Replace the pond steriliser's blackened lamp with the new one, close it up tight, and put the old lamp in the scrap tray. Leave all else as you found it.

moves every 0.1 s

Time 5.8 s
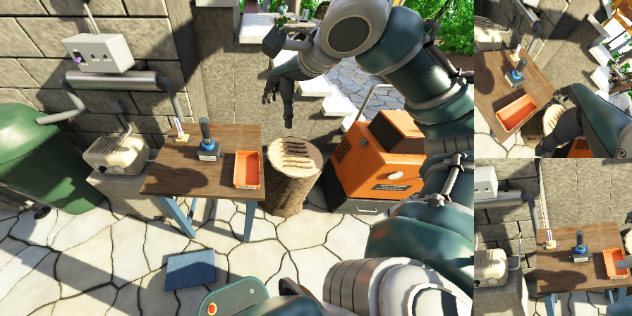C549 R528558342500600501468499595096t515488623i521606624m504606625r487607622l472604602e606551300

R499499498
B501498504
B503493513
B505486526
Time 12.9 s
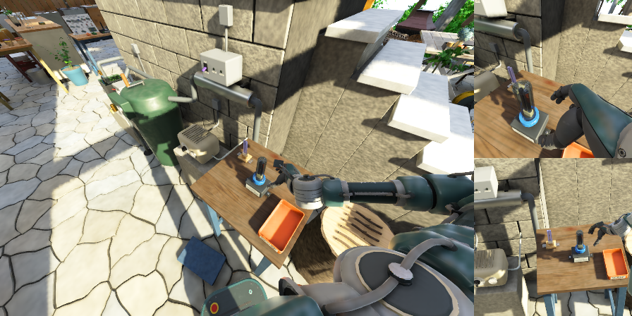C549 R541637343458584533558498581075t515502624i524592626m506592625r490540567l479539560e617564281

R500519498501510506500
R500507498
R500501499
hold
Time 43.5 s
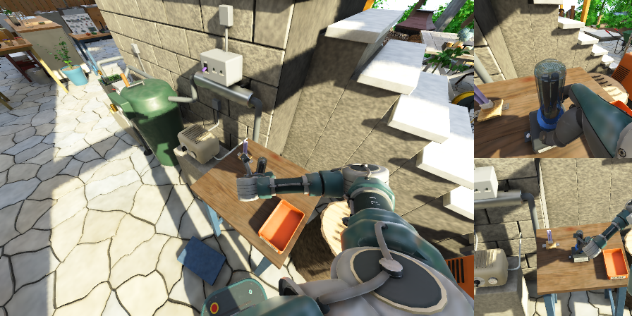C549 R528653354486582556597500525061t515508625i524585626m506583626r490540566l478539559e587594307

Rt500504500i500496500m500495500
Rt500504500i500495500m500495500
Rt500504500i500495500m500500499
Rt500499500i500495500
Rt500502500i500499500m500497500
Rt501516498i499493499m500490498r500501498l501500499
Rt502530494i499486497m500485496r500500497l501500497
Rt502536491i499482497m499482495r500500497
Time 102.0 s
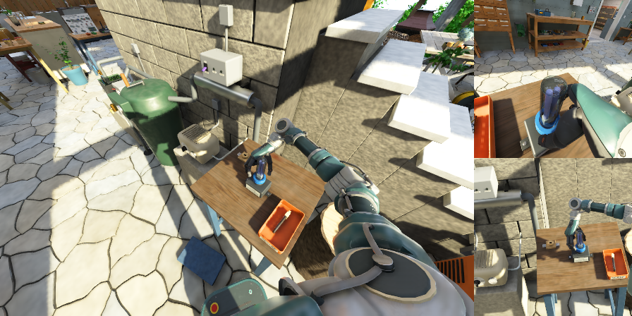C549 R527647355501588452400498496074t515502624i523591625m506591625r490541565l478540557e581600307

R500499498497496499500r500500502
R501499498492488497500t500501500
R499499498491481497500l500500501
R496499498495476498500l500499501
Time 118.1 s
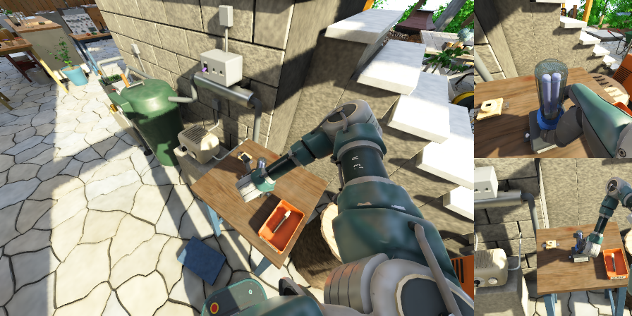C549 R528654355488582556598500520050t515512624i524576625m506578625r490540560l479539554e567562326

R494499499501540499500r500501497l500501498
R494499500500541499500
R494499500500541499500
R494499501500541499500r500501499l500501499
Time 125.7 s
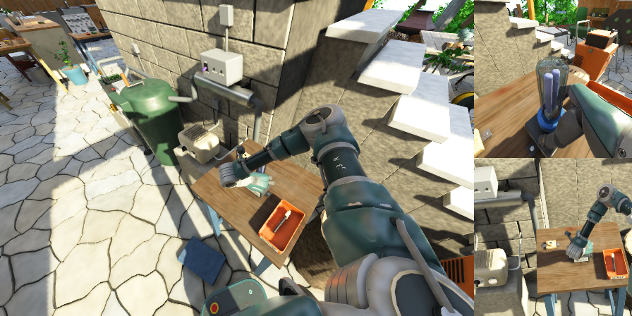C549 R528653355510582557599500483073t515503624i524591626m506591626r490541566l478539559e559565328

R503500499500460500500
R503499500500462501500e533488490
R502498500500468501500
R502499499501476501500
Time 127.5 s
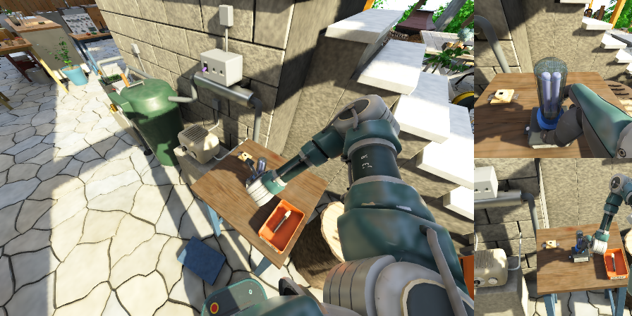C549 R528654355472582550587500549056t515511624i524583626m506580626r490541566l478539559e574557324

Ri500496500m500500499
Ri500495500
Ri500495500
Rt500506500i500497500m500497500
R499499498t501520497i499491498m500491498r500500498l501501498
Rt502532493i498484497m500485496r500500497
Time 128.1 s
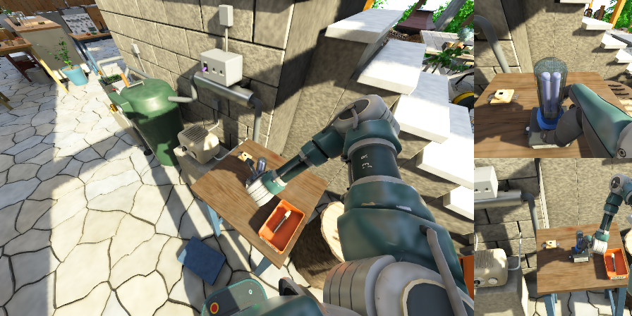C549 R528654355472582550587500549052t515512624i524579626m506580625r490541565l479539559e574557324

R499499498500501500500t503535491i498482496m500483495r500500497l501501497
R499499498500508500500t503536491i498479496m500480495r500500497
R498499498501517500500r500500497l500500498
R497499498501527499500r500500497l500500498
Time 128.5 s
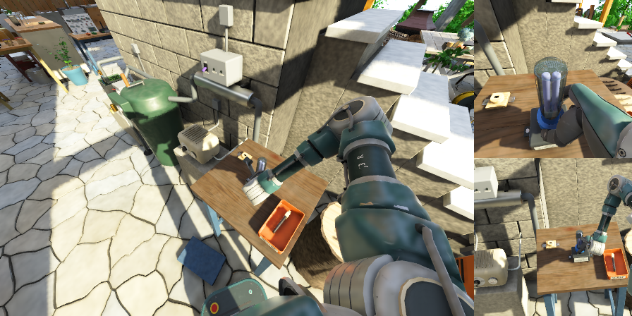C549 R528654355478582553593500538050t515513624i524578626m507579625r490541561l479540556e571559325

R496499498500536499500r500500497l500500498
R495500498500540499500
R494500499500540499500r500501497l500501498
R494499500500540499500
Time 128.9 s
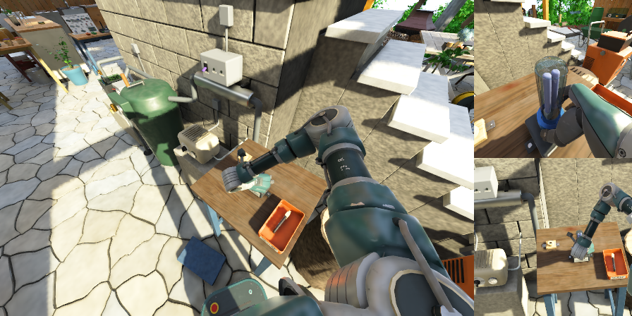C549 R528654355510582557598500482050t515514624i524578626m507578625r490541558l479540553e560567328

R494499501500540499500
R495499501500540499500m499481494r500501499l500501499
R495499502501540499500e480511501
R495499503501541499500e480506501
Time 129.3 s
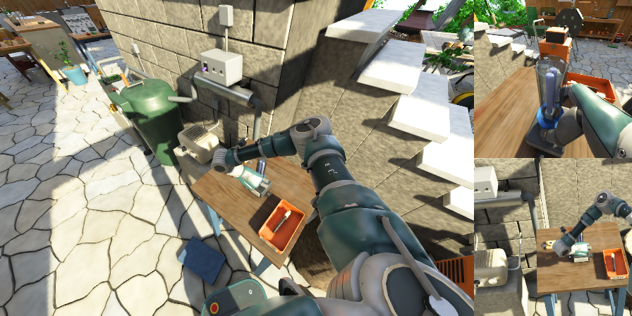C549 R527654354541582540570500429050t516514624i524578626m506579625r490542556l478542551e551573328

R496499503500541500500e484508500
R496499504500540500500e487512498
R497499504500540500500e490514497
R498499505501540500500e491514498
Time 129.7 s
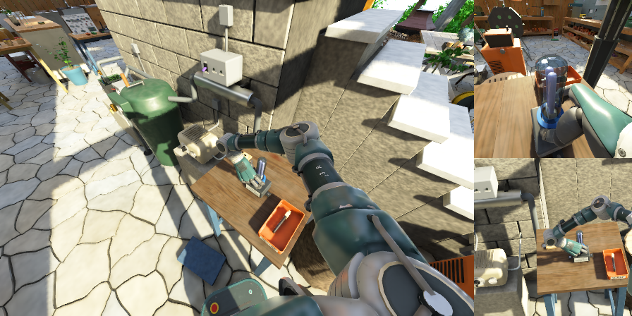C549 R527654354556582509516500401050t516514624i524578626m506578625r490542556l478542551e545578328

R498499505501540499500
R499499505500540499500
R500498505500540500500
R501498504501540500500
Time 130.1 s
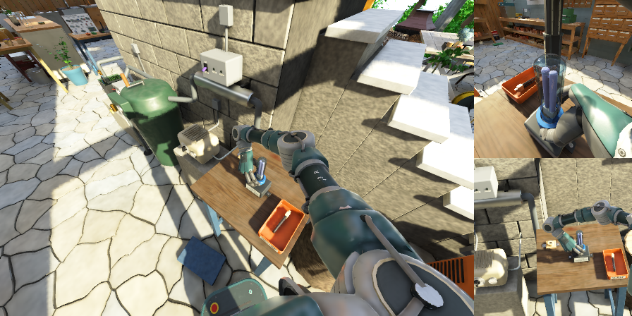C549 R527654355552582475457500410050t517514624i524578626m506578625r490542556l478542551e545584326

R502498504501540500500t499536490r499501499
R502498504501541500500e529501496
R503497503501541500500
R503497502501541500500
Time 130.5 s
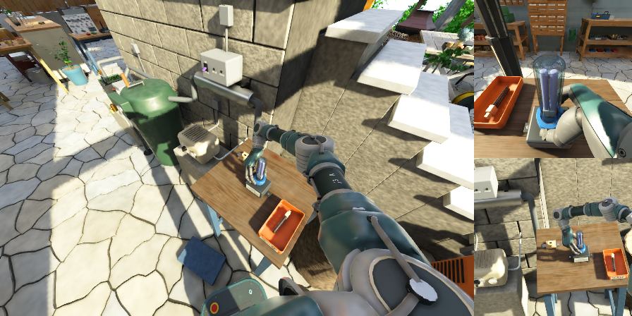C549 R527655355528582450413500451050t516513624i524578626m506578625r490543556l478542551e559585324

R503497501500541500500
R504497501500541500500
R504496500501541500500
R504496500501541500500
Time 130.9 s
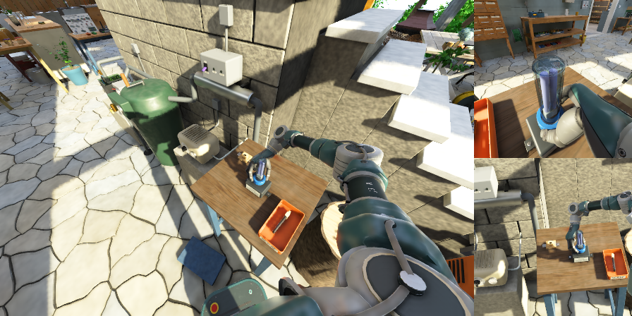C549 R528655355495582443400501509050t515513624i524577626m506578625r490543556l478542551e583584314

R504496499500541501500e548489468
R504496499500541501500e544484466
R504497498501541500500e539483466
R504497497501541500500e533482468
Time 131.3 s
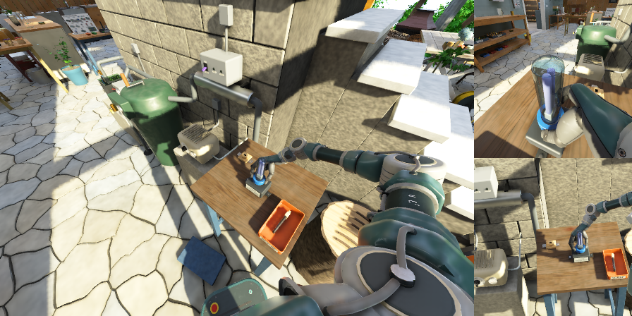C549 R528655355467582453419501559050t514513624i524577626m506578625r490543556l478542551e602578299

R504497497501540500500e525481474
R503497497501533500500
R503497497501524500500
R502497498501513500500
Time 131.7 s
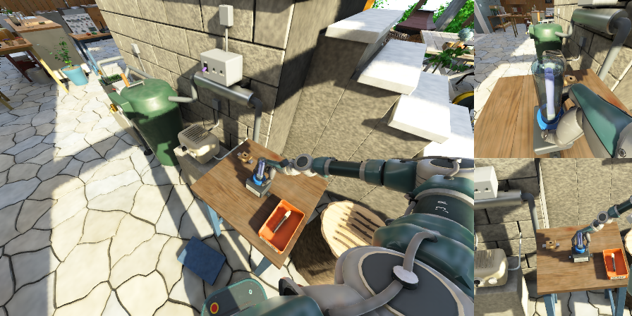C549 R528655355447582479464500593050t514513624i524577626m506578625r490543556l478542551e610570292

R501496498501505500500
R501496499
hold
Rt503530494i499484497m500485496
Rt501512499i500494499m500494499
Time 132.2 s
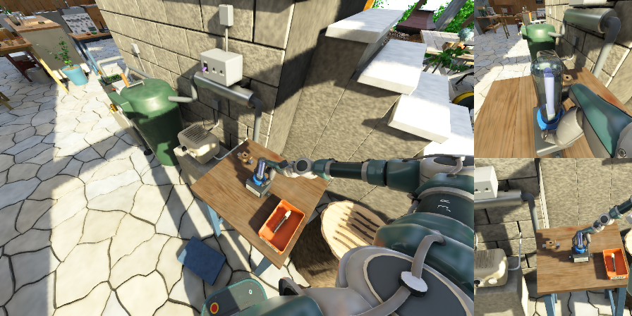C549 R528655355445582481468500595050t514513624i524578626m506579626r490543556l478542551e610569292

Rt500499500i500501500m500501500
Rt500499500
Rt500499500i499501500m500501500
Rt500499500i500502500m500502500
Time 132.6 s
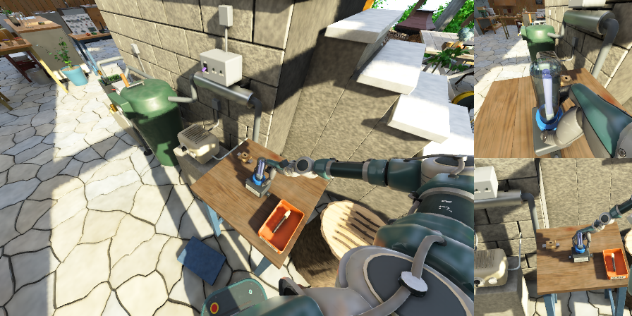C549 R529654355445582482468500595055t514511624i524580626m506581626r490543556l478542551e610569292

Rt500495500i500504500m500504500r500500501l500500501
R498500498t501492499i500510499m500509499r500498504l501498503
Rt501492500i500510500m500510500r500499503l501497504
Rt501496500i500506500m500505500r500499506l500499504
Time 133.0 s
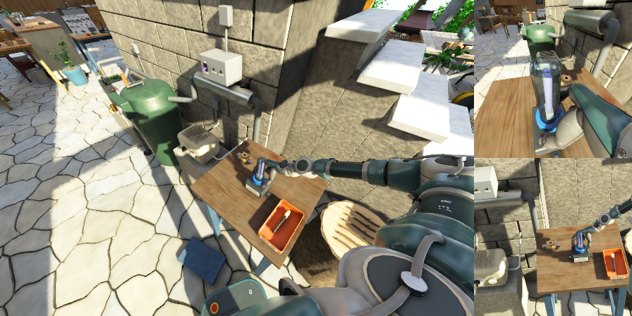C549 R529655355446582482468500595073t515503624i524591626m506591626r490541559l478539555e610569292

Rr500499505l500500503
Rr500500504l500500503
R498498498500499500500r500500502
R498498499500492500500r500500502l501500502
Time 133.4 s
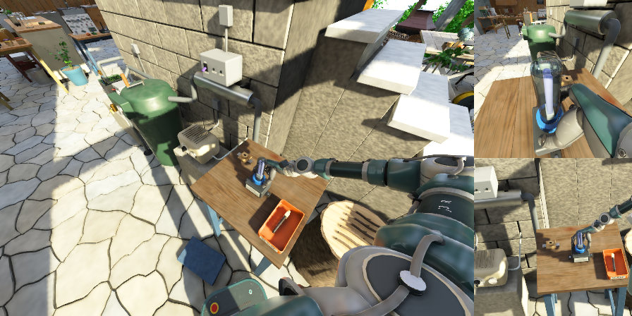C549 R529655355446582481466500594074t515502624i524591626m506591626r490541564l478539558e610569292

R498499500500483499500
R497499501500473500500l501500501
R496498503501464500500
R496498502501460501500e472519529
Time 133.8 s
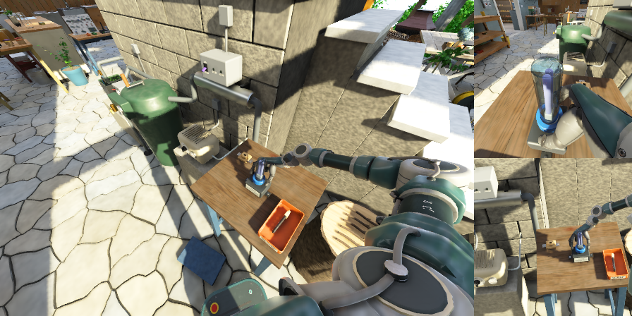C549 R528655356460582460429500570074t515502624i524591626m506591626r490541566l479539559e606577296

R495499501500460500500e465516533
R495499500500460500500e459515535
R495499499501459500500e453513535
R496499498501459500500e448512534
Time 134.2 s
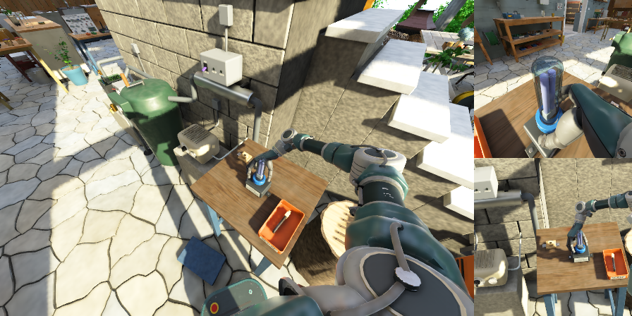C549 R527654355489582444401499517074t515502624i524591626m506591626r490541566l479539559e589583310

R496500498500459499500e442508532
R495500498500459499500e438504529
R495499498501459499500
R496500496501459499500
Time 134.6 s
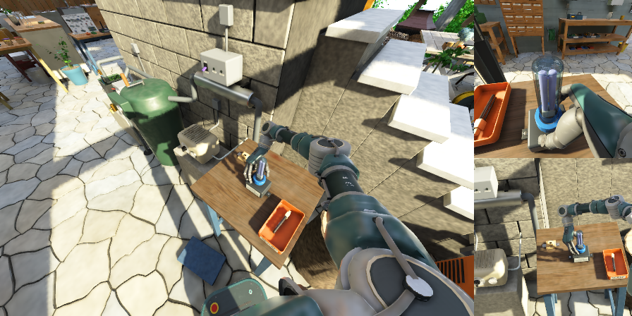C549 R527654355523583449409499457074t515502624i524591626m506591626r490541566l479539559e565585322

R497500495500459499500
R497500495500459499500
R498499495501459499500
R499499495501459499500e478493504
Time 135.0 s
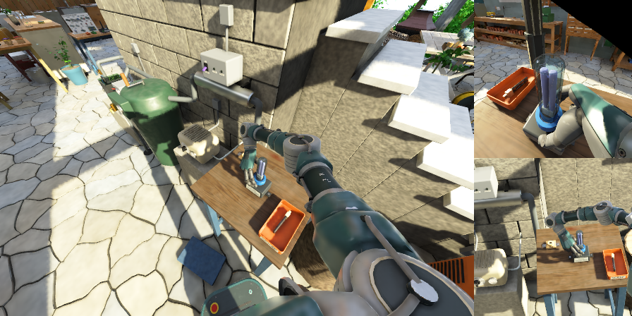C549 R527654355549582472451500413074t515502624i524591626m506591626r490541566l479539559e548585325

R499499494501459499500e487490505
R498500494500460500500e493490503
R499500494500460500500e497486504
R500499494500460500500e501482504
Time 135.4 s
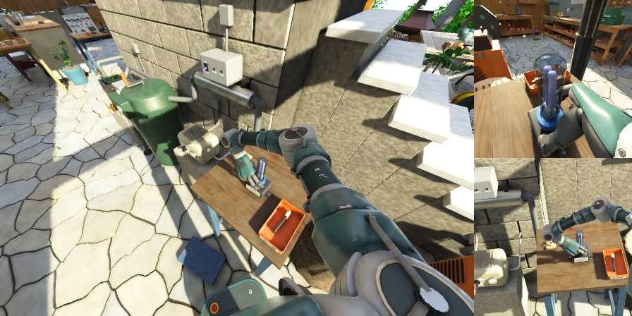C549 R527654355557582506510501401074t515502624i524591626m506591626r490541566l479539559e545580327

R501499494500460500500e503483504
R502499494500461500500e506485503
R502500494500461500500
R503500495500460500500
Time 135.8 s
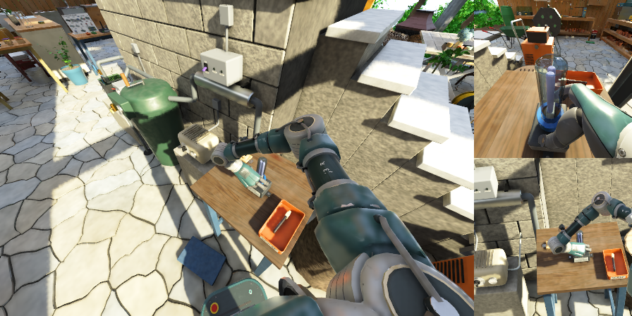C549 R528654355543582538565500424074t515502624i524591626m506591626r490541566l479539559e549572329

R503499496500460501500
R503499496500461501500
R503499497500461500500
R503499498500460500500
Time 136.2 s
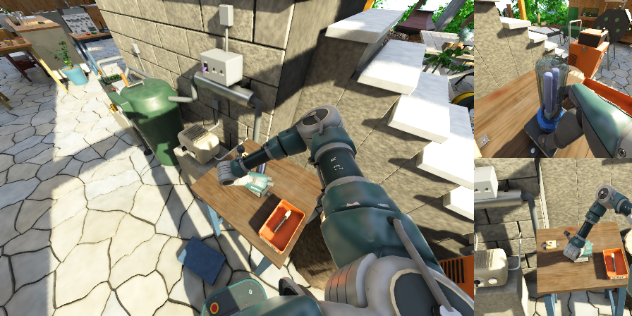C549 R528654355518582555595500468074t515502624i524591626m506591626r490541566l479539559e556566329

R503500498500460501500
R504500499501461501500
R504499500501462501500e537491489
R502498500500468501500e541499485
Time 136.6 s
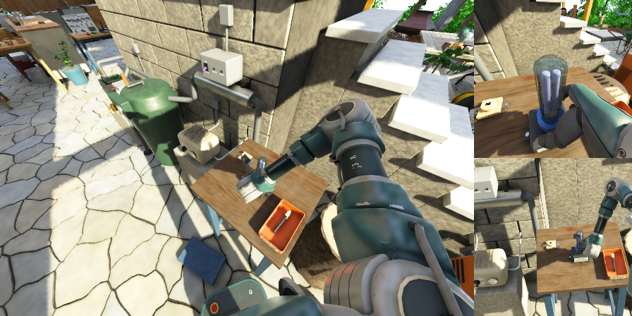C549 R528654355481582554594500533074t515502624i524591626m506591626r490541566l479539559e568560326

R501498500500476500500
R500499500501487500500
hold
hold
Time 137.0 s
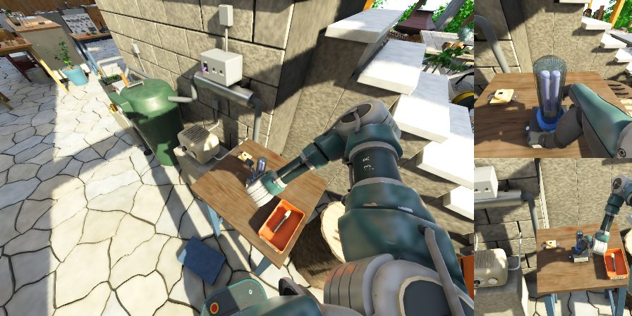C549 R528654355472582550587500548074t515502624i524591626m506591626r490541566l479539559e576560323

R499499499500500500500
hold
Rt500503500m500498500
Rt500505500i500497500m500495500
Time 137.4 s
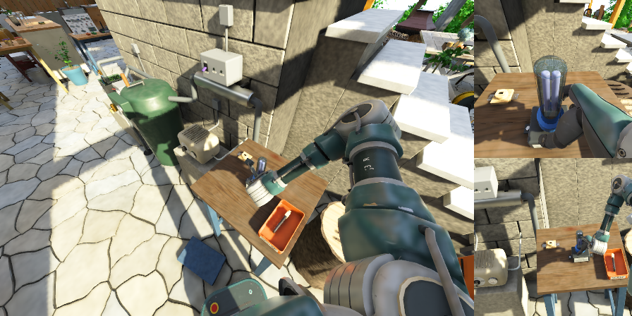C549 R528654355472582550587500549072t515504624i524591626m506589626r490541566l479539559e576560323

Rt500505500
Rt500505500i500496500m500495500
Rt500505500i500497500m500495500
Rt500505500i500496500m500495500
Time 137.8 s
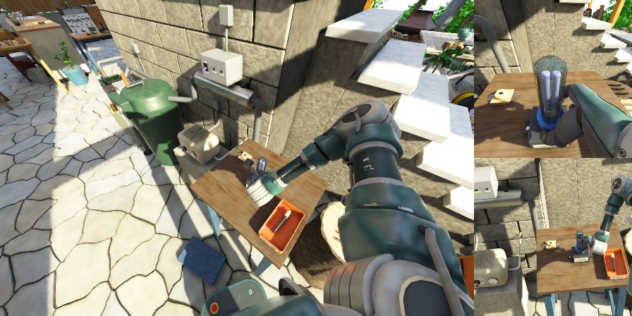C549 R528654355472582550587500548061t515509624i524587626m506584626r490541566l479539559e576560323

Rt500505500i500496500m500495500
Rt500504500i500496500m500495500
Rt500499500i500496500m500499500
Ri500495500
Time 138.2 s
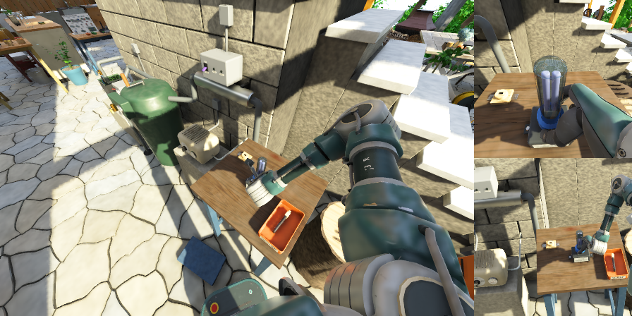C549 R528654355472582550587500548055t515511624i524581626m506581626r490541566l479539559e576560323

Ri500495500
Ri500494499
Rt501518498i499491499m500491498r500500499l500500499
Rt503539490i498482496m500481494r500500497l500500497
R499499498500501500500t505555478i497472492m499473490
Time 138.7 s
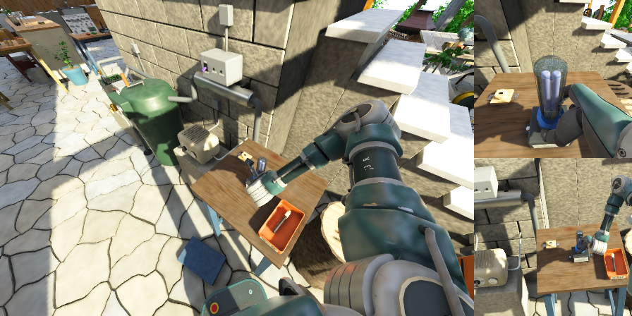C549 R528654355472582550588500548049t515514624i524578625m506579625r490541564l479539557e576560323

R499500498500507500500t505553479r500500497l501501497
R499500498500515500500t506554477i497470491m499471489r500500497
R498500498500526499500l501501498
R497500498500535499500r500500497l500500498
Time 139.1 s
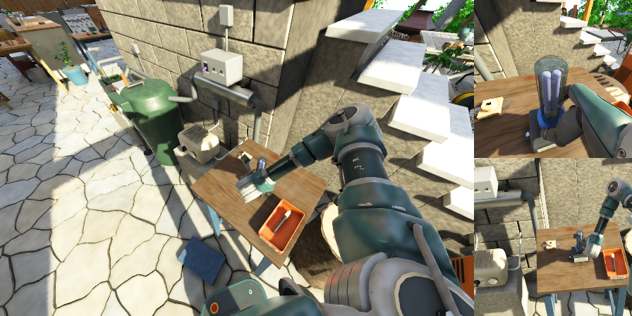C549 R528654355484582555596500528048t515514624i525577625m505578625r490541561l479540555e570563325

R496500498500538499500
R496500499500539499500r500501497l500500498
R495500500500539499500
R495500500500539499500
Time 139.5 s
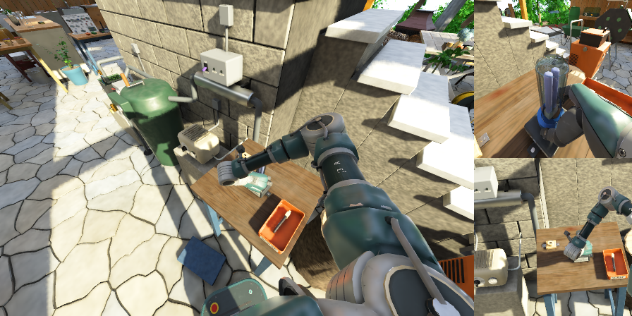C549 R528654355521582553593500462048t516515624i525577625m505578625r490541557l479541552e559570328

R496500501500538499500i496470491r500501498l500501499e476510503
R496500501500538499500e476505503
R496500502500539500500e483512500
R496500503500539500500e488519497
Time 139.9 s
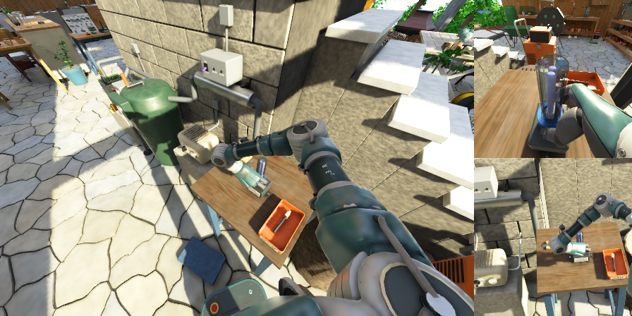C549 R528654355547582532556500417048t517515624i524577625m505578625r490542556l478541551e550575328

R497500503500538500500e489517497
R497500503500538499500t503553477r500501500
R497500504500538499500
R498500504500538500500
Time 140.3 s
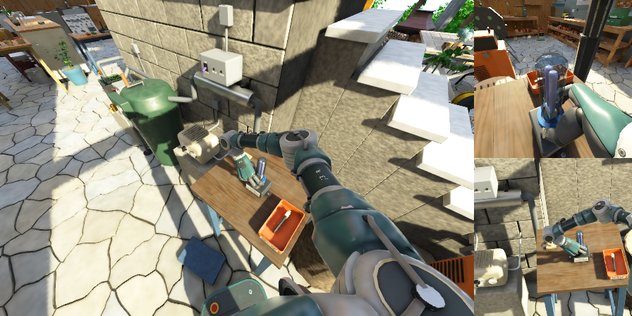C549 R527655355558582500500500400048t517515624i524578625m505578625r490543556l478541551e546582327

R499499504500538500500
R499499504500539500500
R500499504501539500500
R501499504501538500500e510503498
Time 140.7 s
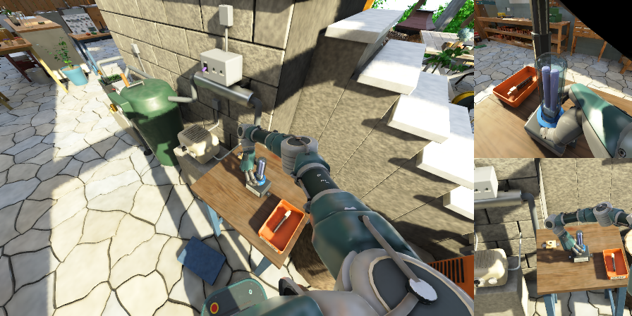C549 R527655355548582468444500417048t517515624i525578625m505578625r490543556l478541551e546586326

R501499504500538500500e518501497
R502498503500539500500t501553477m501471490e531501495
R502498502501539500500
R502498502501539500500
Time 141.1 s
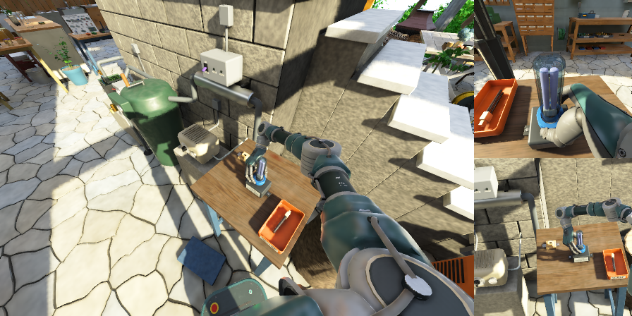C549 R528655355523582447408500461048t516515624i525577625m507578625r490543556l478541551e560587323

R503497501501539500500
R503497500500539501500
R503497500500540501500e554494472
R503497500501540501500
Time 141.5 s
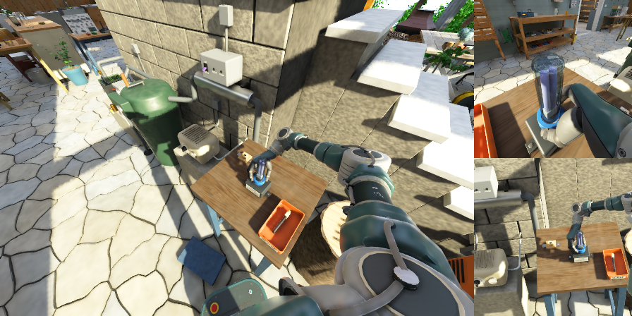C549 R528656355490582443402501519048t515515624i525577625m507579626r490543556l478541551e584586313

R503497499501537501500
R503497499501533501500
R503497500501529501500
R502497499501526501500
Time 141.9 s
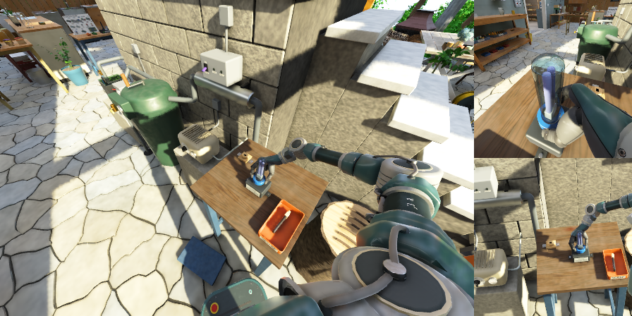C549 R528656355465582454421501562048t513515624i525577625m507579626r490543556l478541551e600582301

R502497499501523501500e519487483
R502497500502520501500t507553477
R502497501503519501500t511552478m497469488
R503497501503518501500
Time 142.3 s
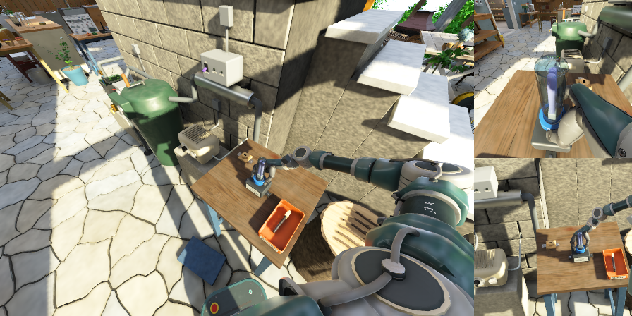C549 R528656355455582464441502581047t503517623i527575626m508581627r490543556l478541551e607577295

R504497502503513502500t518552478m497468487
hold
Rt523552478m498466485
hold
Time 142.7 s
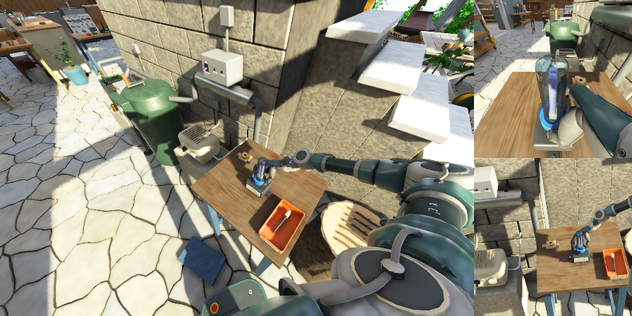C549 R528656354453582467445502583046t503517623i527575626m510581627r490543556l478541551e608576294

R504497504t521544485i494476493m497472490
Rt507518498i497491499m497489498
Rt498500500i499500500m498500500
Rt499499500i499501500m499501500
